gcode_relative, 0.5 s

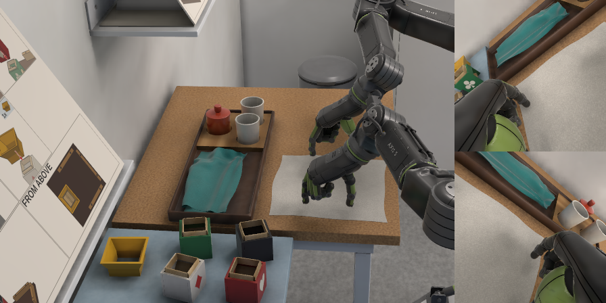R 420 3 30, 1 3 -100, 100 -2 1, 50, tips 15 2 124, 15 92 125, 6 43 74, -10 41 66, -21 39 60. L 423 190 28, 0 -4 -100, -100 2 -1, 51, tips 15 -2 124, 15 -91 126, 6 -44 75, -10 -40 66, -21 -39 60. Base. Camera 366 1485 937, 17 -84 -52, -99 -16 -6

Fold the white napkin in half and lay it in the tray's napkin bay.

T1 G91 G1 X-0.4 Y-0.7 Z-16.7 A-0.1 B0.1 C0.0 S49.9
T2 G91 G1 X-2.0 Y-0.2 Z-16.4
